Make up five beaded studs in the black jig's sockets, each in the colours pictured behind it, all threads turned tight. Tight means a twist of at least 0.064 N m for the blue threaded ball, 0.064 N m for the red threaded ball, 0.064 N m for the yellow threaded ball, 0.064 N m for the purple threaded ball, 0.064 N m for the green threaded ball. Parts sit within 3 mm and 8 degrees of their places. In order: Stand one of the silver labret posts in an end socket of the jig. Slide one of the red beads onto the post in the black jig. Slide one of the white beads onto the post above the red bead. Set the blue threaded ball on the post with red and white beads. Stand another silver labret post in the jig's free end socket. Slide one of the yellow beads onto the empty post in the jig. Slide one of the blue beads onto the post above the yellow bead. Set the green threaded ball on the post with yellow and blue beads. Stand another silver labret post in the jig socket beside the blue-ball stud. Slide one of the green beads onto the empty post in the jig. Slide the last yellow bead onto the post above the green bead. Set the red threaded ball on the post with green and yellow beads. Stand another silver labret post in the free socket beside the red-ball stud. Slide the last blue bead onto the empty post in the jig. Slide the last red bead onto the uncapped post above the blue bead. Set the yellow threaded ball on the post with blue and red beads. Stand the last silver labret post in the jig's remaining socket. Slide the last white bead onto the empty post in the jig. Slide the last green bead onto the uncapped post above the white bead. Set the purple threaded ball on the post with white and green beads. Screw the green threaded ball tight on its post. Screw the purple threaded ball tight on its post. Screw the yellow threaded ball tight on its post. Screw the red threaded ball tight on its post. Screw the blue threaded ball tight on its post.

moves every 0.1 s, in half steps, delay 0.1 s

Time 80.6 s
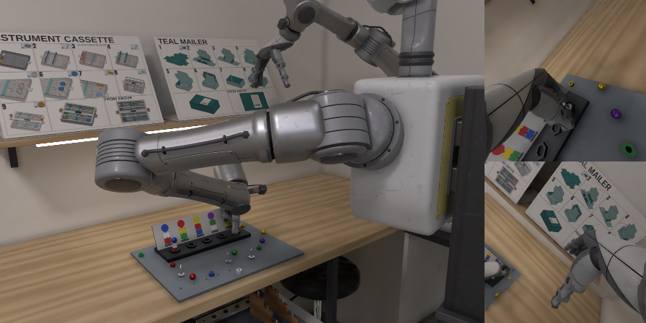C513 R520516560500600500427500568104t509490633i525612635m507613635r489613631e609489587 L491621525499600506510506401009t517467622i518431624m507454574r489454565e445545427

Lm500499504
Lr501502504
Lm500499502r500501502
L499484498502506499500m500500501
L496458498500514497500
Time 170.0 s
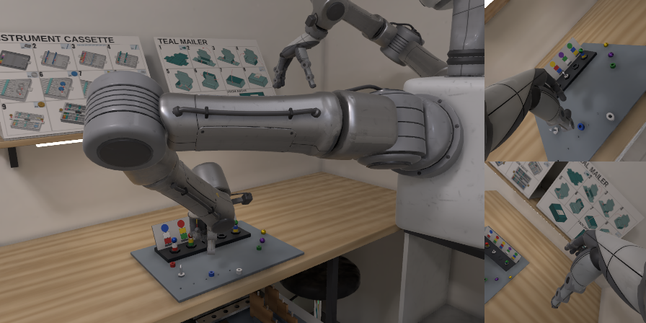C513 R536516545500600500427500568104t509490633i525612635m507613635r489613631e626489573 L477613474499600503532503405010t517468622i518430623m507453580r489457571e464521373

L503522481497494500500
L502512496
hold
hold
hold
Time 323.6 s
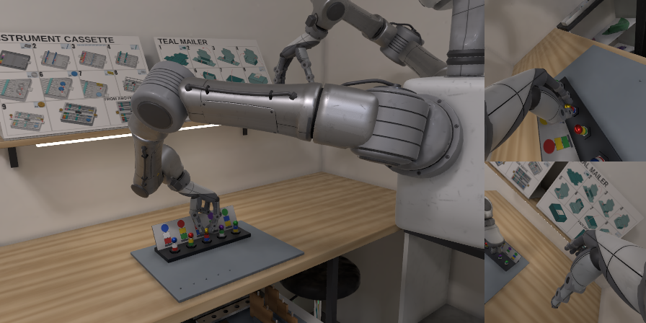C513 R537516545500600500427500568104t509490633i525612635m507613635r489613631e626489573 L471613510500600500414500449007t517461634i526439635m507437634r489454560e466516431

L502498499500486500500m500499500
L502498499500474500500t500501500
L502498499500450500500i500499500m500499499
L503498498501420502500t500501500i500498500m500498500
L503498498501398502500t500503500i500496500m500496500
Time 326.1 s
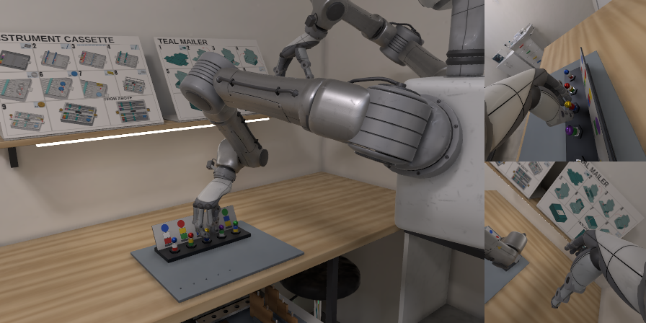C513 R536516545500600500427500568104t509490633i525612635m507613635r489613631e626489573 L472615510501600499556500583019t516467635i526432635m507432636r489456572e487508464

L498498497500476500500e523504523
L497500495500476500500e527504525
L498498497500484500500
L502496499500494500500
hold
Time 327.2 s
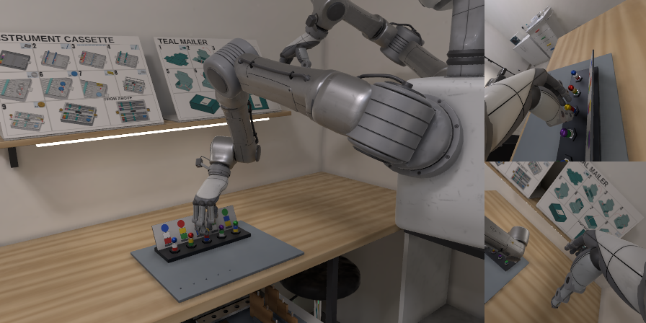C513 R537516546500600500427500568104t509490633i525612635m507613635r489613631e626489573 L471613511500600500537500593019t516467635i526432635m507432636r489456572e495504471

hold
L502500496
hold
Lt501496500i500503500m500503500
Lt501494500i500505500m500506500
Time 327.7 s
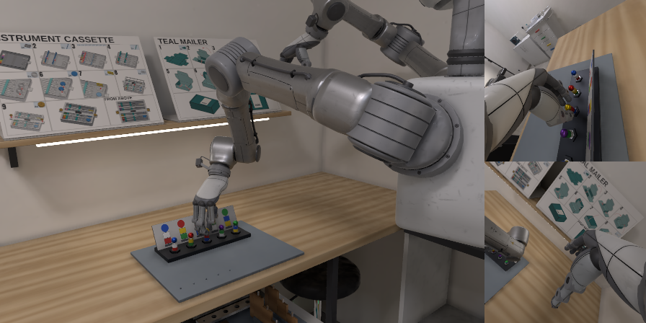C513 R537516546500600500427500568104t509490633i525612635m507613635r489613631e626489573 L471613511500600500537500593018t516466635i526432635m507433636r489456572e496503471

L500498497500502500500t501494500i500505500
L500500497500504500500t501496500i500505500m500505500
L500500497501506502500t500496498i500501499m500502498r500500499
L499500496501506502500t501492497i499502499m499503498r500500497
L499500496500504500500t501493497i499501499
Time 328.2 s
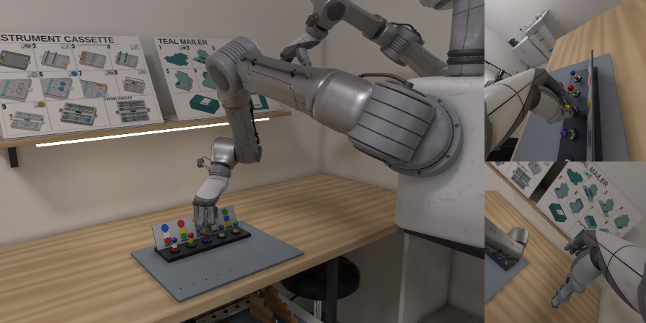C513 R537516546500600500427500568104t509490633i525612635m507613635r489613631e626489573 L471613511500600500540500592009t516462635i526437635m507437636r489456571e496503471

L500498497500504500500t501492498i499504499m500505498r500500497
L502498496500518500500t500493499r500500497
L500498497500558500500t500493499r500500497
L499498496500594500500t500493498m500504499r500500497e491462477
L501500494500610500500t500491497r500499497e451478444
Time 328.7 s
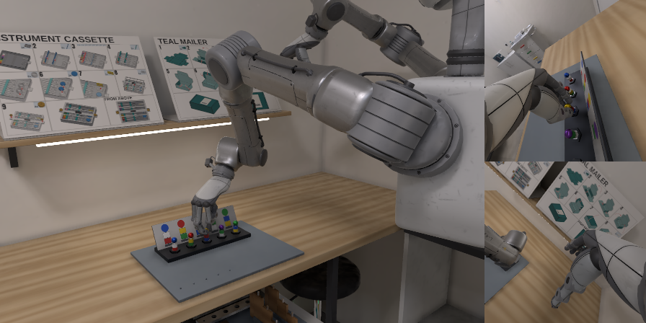C513 R537516546500600500427500568104t509490633i525612635m507613635r489613631e626489573 L471613511500600499565501576008t517461635i525438635m507438635r489456566e497500471

L503500493500614497500t500490497m499504499r500499497e410512409
L501502494502614496500t500490497i499505499m499505498r500499497e387542381
L502502496503614498500t500490497r500499497e388564364
L502498496504614499500t500490497e409560366
L499498496504612499500t500490497i499505498r500499498
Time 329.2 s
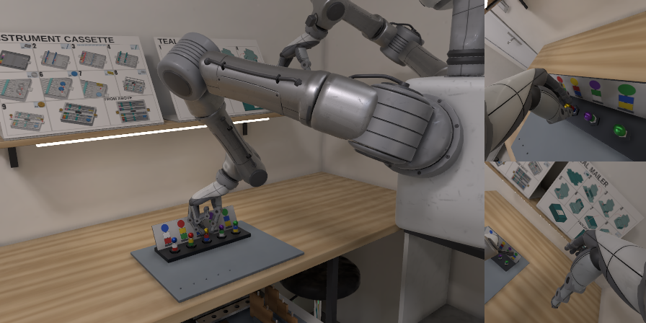C513 R536516545500600500427500568104t509490633i525612635m507613635r489613631e626489573 L472613510500600498599499483007t517461634i525438636m506438635r489455561e476503447

L501500494503614498500t500490497e450532384
L501500494502614499500t500490497
L498498494502614499500t500490497
L498498497503614498500t500490497
L498498497503614498500t499490497
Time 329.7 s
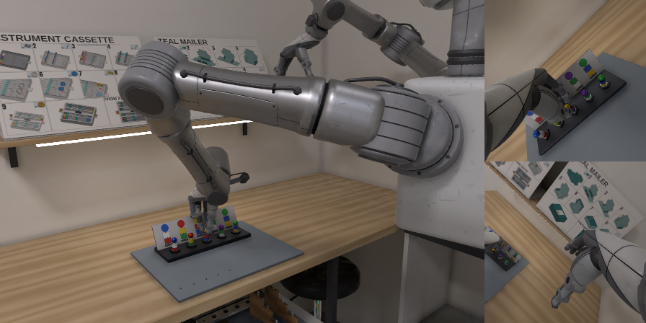C513 R536516545500600500427500568104t509490633i525612635m507613635r489613631e626489573 L472613510499600498535499406007t517461634i525438635m506438635r489454560e464508420

L499498498503612498500t499490497
L499498498500614497500t499490497e510498546
L499498498499614498500t499490497
L498498497499614498500t499490497e505556555
L499498498499614498500t499490497e505580560
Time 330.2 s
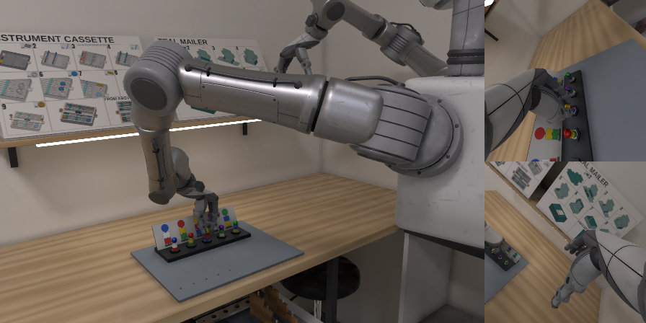C513 R536516545500600500427500568104t509490633i525612635m507613635r489613631e626489573 L472613510499600500437500422007t517461634i525438635m506438635r489454560e466507425

L497500495497612500500t499490497e514584573
L499498498497598500500t499490497
L500498497499558498500t499490497
L502498499t498490497
Lt498491497
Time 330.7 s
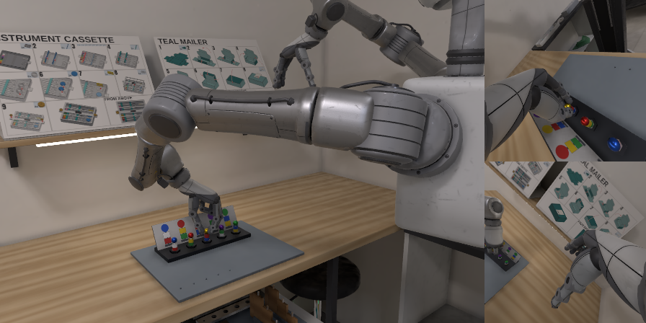C513 R537516546500600500427500568104t509490633i525612635m507613635r489613631e626489573 L471613510500600500401500488007t517461634i525438635m506438635r489454560e469522439

L500498497498500501500t498493498i500503499m500503499
Lt499496498i500502499m500502499
L502498499500496500500t500499500i500501500m500501500
L502498499500488500500t500501500i499500500m500499500
L502498499500476500500i499499500
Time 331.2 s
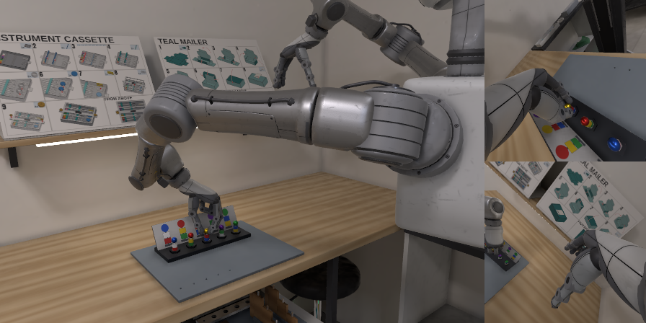C513 R537516545500600500427500568104t509490633i525612635m507613635r489613631e626489573 L471613510500600500401500486009t516462634i526437635m506437636r489454560e469522440

L503498498500458500500m500499500
L502498496501428502500t500501500i500498500m500499500
L502498496501404502500t499503500i500496500m500496500
L502496496502392499500t499505500i500494500m500494500r500502504
L503496498503390500500i500496500m500496500r500503507
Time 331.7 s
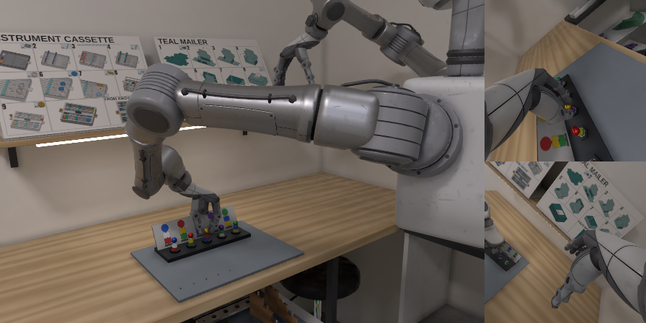C513 R536516545500600500427500568104t509490633i525612635m507613635r489613631e626489573 L471614510500600499426499433014t516464635i525434635m506434636r489454560e465517427

L504496499501388502500t500502500i501499500r500502509
L504498499501390502500
L504496502503390500500i500501500r500500504
L504496502503390500500r500500502e522458546
L500498500501388502500m501500500r500500502e514492544
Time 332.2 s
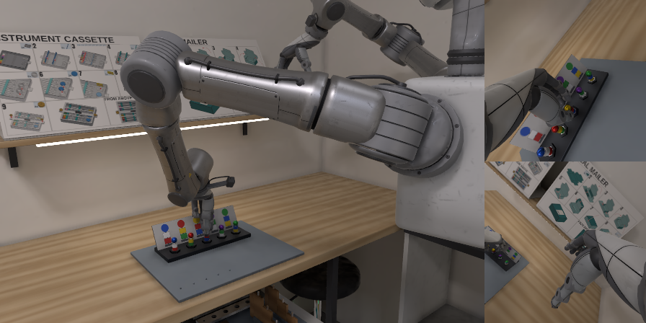C513 R537516545500600500427500568104t509490633i525612635m507613635r489613631e626489573 L472613511501600500518500402020t516467635i526432635m506431636r489457570e465504421

L499500496498388504500e500532532
L503500493497390502500e498560538
L503502493497390502500
L503500498497390502500
L504498502497390502500e537518594
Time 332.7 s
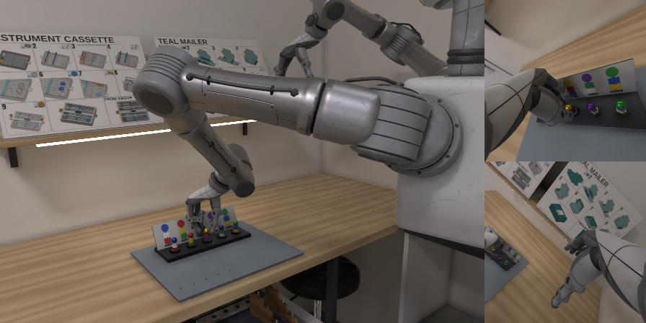C513 R536516545500600500427500568104t509490633i525612635m507613635r489613631e626489573 L471613510501600501593499464020t516467635i525432635m507431636r489456571e467509431

L504498502497390502500
L503498500498390504500e538524578
L503498498497390502500
L503498498498398501500e538520564
L503500498497424500500e537504557
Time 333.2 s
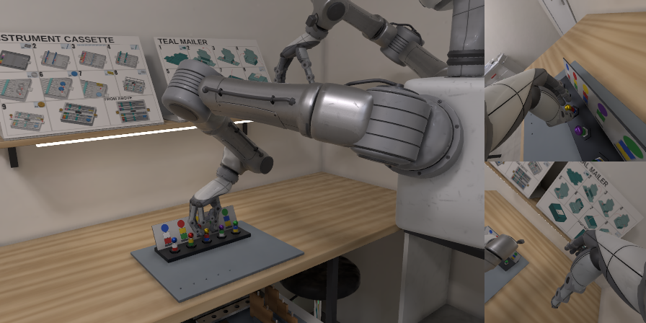C513 R537516545500600500427500568104t509490633i525612635m507613635r489613631e626489573 L471613510500600500581500559020t516467635i525432635m507431636r489456571e475515451

L506502498497448500500e563456573
L502498499498458501500e587432586
L498490501500458503500e583448574
L498490501501460502500e565476555
L499496498500474500500e539498534
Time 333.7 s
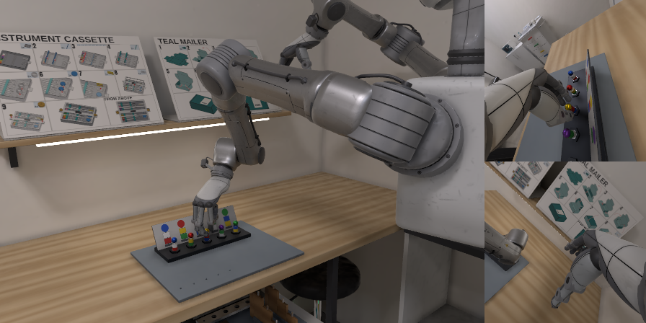C513 R537516546500600500427500568104t509490633i525612635m507613635r489613631e626489573 L472614511500600500544500590020t516467635i525432635m507431636r489456571e492505468

L498498497500490500500
hold
L500498497500500500500
Lt500498500i500501500m500502500
L502498499500502500500t501494500i500504500m500505500
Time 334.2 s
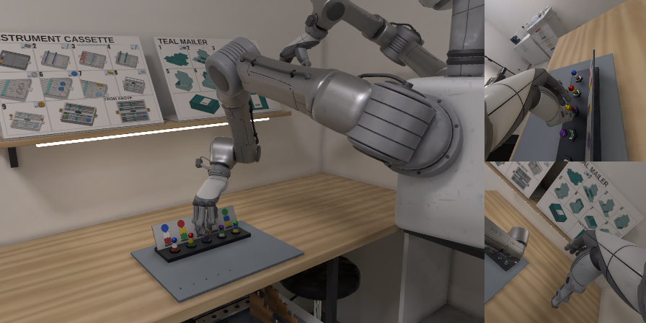C513 R537516545500600500427500568104t509490633i525612635m507613635r489613631e626489573 L471613511500600500536500593019t516467635i525432635m507431636r489456571e497503472

L500498497500504500500i500505500m500506500
L500498497500506500500t501494500i500505500m500506500
Lt500499500i500501500m500501500
L500498497500504500500t500495498i500501499m499502498r500500499
L500498497500506500500t501491496i499503498m499504497r500500497
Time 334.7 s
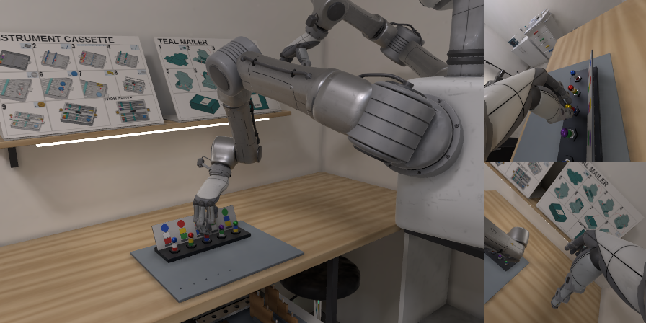C513 R537516545500600500427500568104t509490633i525612635m507613635r489613631e626489573 L471613511500600500539500592010t516463635i525436636m507436636r489456571e497503472

Lt501491497
L499498496500508500500t500492498i499504499r500500497
L499498496500540500500t500495499i500503500m500503499r500500497
L500498497502582499500t500495498r500500497
L501498494502606499500t500493498i500504499m500504499r500500497e472464461
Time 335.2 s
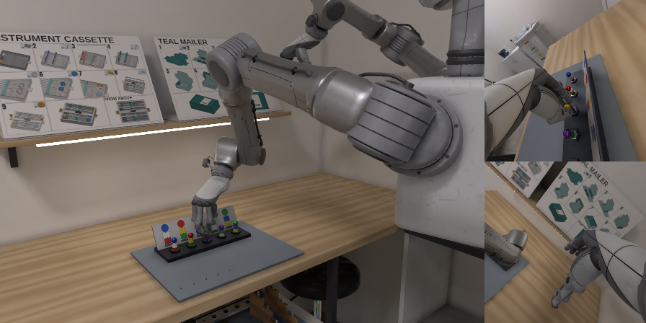C513 R537516546500600500427500568104t509490633i525612635m507613635r489613631e626489573 L471613511500600499559501581008t517461634i525436635m506437635r489456567e497501471

L503500493502612499500t500492498r500499497e428494426
L502500496500614497500t500491497i499504498m500505498r500499497e394530394
L502500496502614499500t500492497r500499497e385554371
L500500497503614498500t500492498r500499497e396564363
L499498496503614498500t500492498
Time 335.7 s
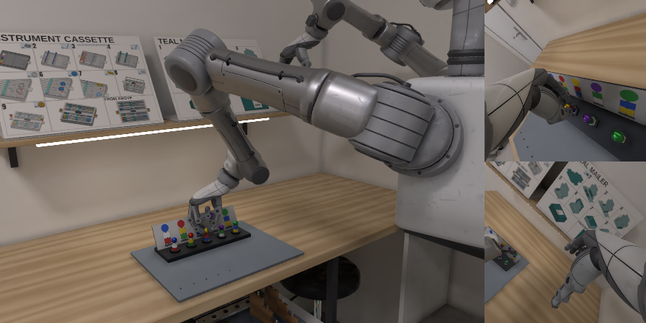C513 R536516545500600500427500568104t509490633i525612635m507613635r489613631e626489573 L472613511500600498600500491007t517460634i525437635m507437635r489455562e479501450

L501498494503614498500t500492497r500499499e441538378
L502498496503614498500t500491497r500499499
L499498496503612498500t499492497
L498498497503614498500t499492497e485498437
L498498497503614498500t499492497
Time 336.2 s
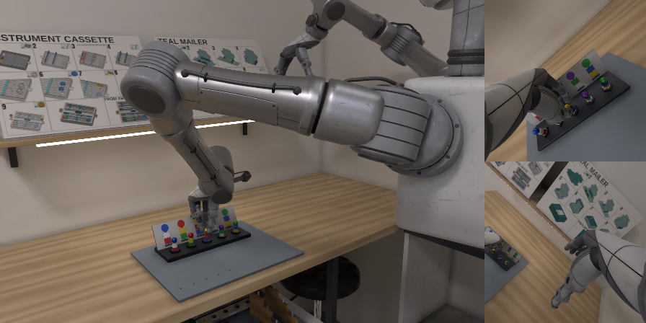C513 R537516545500600500427500568104t509490633i525612635m507613635r489613631e626489573 L472613510500600498543498410007t517460634i525437635m507437635r489454560e465508422

L498498497503614498500t499492497
L499496498502612496500t499492498m500504499e507498531
L499496498500612497500t499492498
L499498498500614497500t499492498e506546557
L499498498500612497500t499492498m500504498e502574552
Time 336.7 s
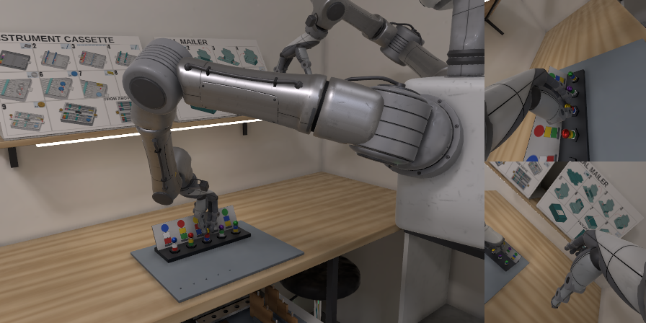C513 R537516545500600500427500568104t509490633i525612635m507613635r489613631e626489573 L472613511500600500435500424007t517460634i525437635m507437636r489454560e466509426

L497500495499576498500t499492498e502564538
L498498494497532500500t498492498
Lt498494498i499503499
Lt498495499i500502500m500503499
L502498499t498495498r500500501
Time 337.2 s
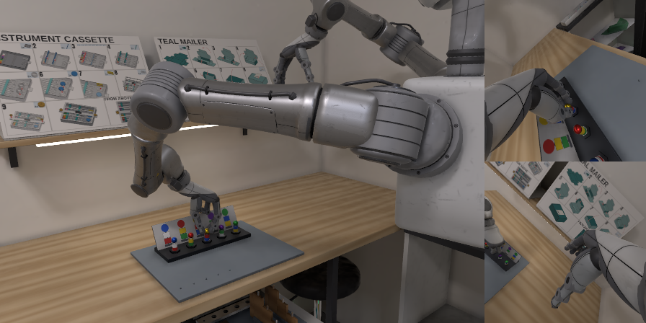C513 R537516545500600500427500568104t509490633i525612635m507613635r489613631e626489573 L471613510500600500413500450007t517460634i525437635m507437635r489454560e466516431

Lt498495498
Lt498495498
L503500500t498495498r500500501
Lt498495498
L503498500t498494498
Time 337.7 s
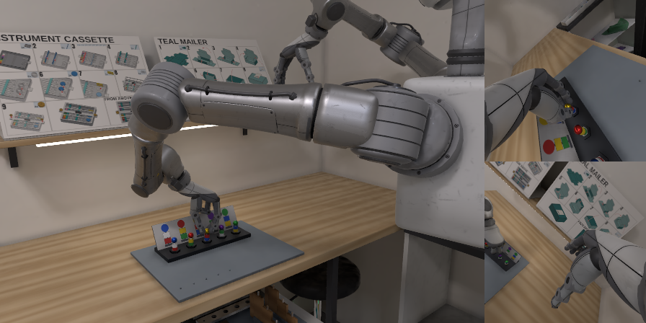C513 R537516545500600500427500568104t509490633i525612635m507613635r489613631e626489573 L471613510500600499414500450007t517461634i526438635m507437635r489454561e466516431

Lt498494498
Lt498494499
Lt497494498
L502498499500498500500t499497499i500501499m500502499
L502498499500494500500t500500499i500501500m500501500
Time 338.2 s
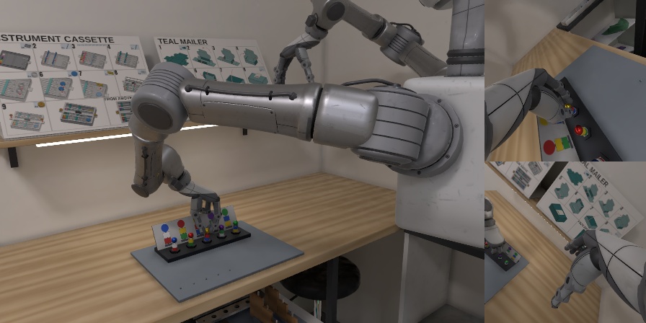C513 R537516545500600500427500568104t509490633i525612635m507613635r489613631e626489573 L471613510500600499414500450007t517461634i526438635m507437635r489454562e466516431

L502498499500486500500t500501500i500499500m500499500
L502498499500474500500
L502498496501454502500t500501500i500498500m500498500
L503498498501422502500t500501500i500498500
L503498498501400502500t499503500i500496500m500496500
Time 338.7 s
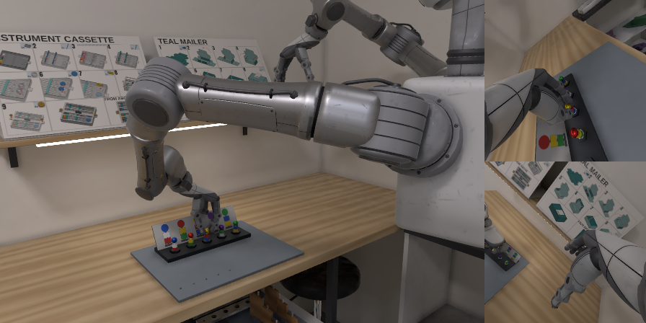C513 R536516545500600500427500568104t509490633i525612635m507613635r489613631e626489573 L471614511500600499438499422011t516463634i526436635m507435636r489454562e464513424

L503496498500392500500
L503496498501390502500r500501501
L503496500501390502500t500501500r500502505
L502496503501390502500t500501500i500499500r500501506e512482531
L501498502501390502500r500501506e502520528
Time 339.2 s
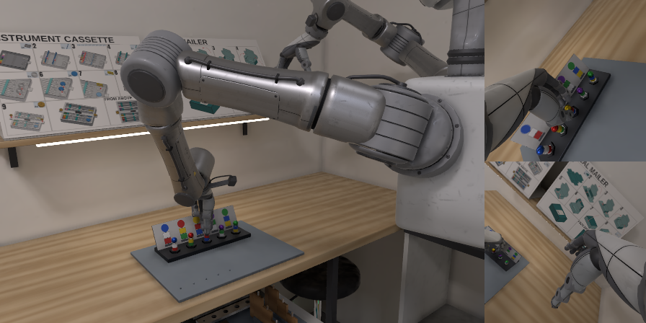C513 R537516545500600500427500568104t509490633i525612635m507613635r489613631e626489573 L472613511501600500523500403017t516466634i526433635m507432636r489455564e466503421

L502502496498390504500t500501500r500501505e496550529
L503502493497390502500
L504500495497390502500
L504498499498390504500r500500501e532516595
L504498502498390504500
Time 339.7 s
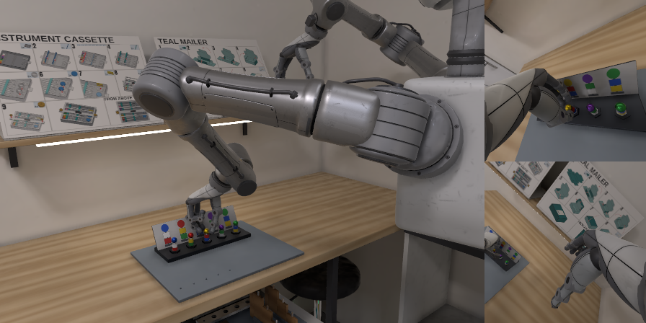C513 R536516545500600500427500568104t509490633i525612635m507613635r489613631e626489573 L471613510502600500595499467019t516467634i526432635m507432636r489456571e467510432

L504498502497390502500e538520586
L503500500498388501500
L503498500498388501500e538530571
L503498498497406500500e536518562
L504498499497438500500
